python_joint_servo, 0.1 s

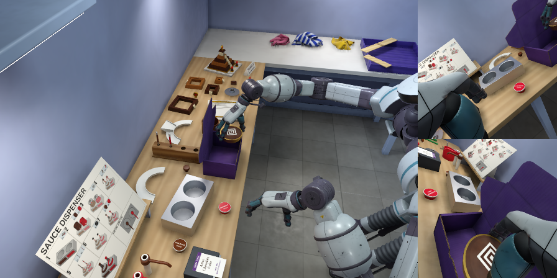R joints 86 49 -52 95 71 -68 -1, 812 -231 161, 1 0 -100, 78 62 1, 112, tips 21 -8 153, 30 128 154, 6 122 154. L joints 49 53 -6 134 51 -92 30, 603 300 227, 9 -1 -100, -98 17 -9, 119, tips 21 14 152, 30 -130 154, 6 -130 154. Torso joints 450. Base. Camera 684 1038 1234, 15 -74 -66, -98 -19 -1
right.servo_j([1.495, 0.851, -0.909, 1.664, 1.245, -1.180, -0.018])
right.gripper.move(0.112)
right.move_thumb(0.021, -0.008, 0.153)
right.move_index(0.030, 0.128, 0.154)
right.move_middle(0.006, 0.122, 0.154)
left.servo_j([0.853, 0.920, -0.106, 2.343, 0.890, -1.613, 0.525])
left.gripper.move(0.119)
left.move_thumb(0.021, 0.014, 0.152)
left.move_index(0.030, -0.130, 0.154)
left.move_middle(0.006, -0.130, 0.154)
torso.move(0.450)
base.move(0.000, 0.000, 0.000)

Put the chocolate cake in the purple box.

right.servo_j([1.529, 0.759, -0.939, 1.618, 1.220, -1.191, -0.020])
right.gripper.move(0.098)
right.move_thumb(0.021, 0.001, 0.155)
right.move_index(0.030, 0.124, 0.155)
right.move_middle(0.006, 0.119, 0.154)
left.servo_j([0.855, 0.920, -0.103, 2.343, 0.894, -1.614, 0.526])
torso.move(0.449)
